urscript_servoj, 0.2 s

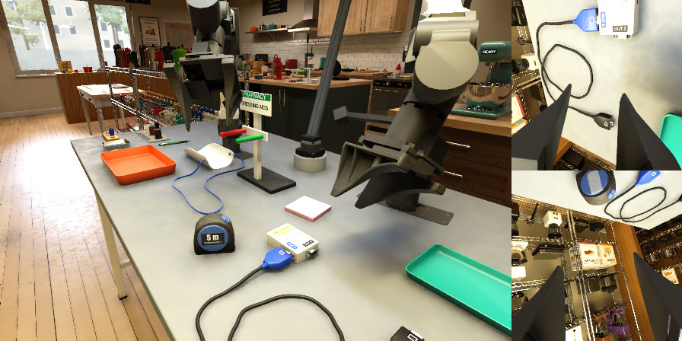R joints 44 13 80 40 91 6, 403 28 208, 54 49 -69, -62 78 6, 75. L joints -17 -15 122 46 72 52, 353 301 131, 50 -17 -85, -77 38 -52, 52. Camera 738 474 330, -67 -64 -37, -69 72 -1
servoj([0.7617, 0.2249, 1.4033, 0.7003, 1.5929, 0.1047]) # right
rq_move(0) # right
servoj([-0.2955, -0.2618, 2.1308, 0.8083, 1.2629, 0.9080]) # left
rq_move(78) # left

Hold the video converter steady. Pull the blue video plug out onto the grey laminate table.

servoj([0.8178, 0.3815, 1.1966, 0.7352, 1.5609, 0.0512]) # right
servoj([-0.2413, -0.2383, 2.1446, 0.7181, 1.2597, 0.7714]) # left
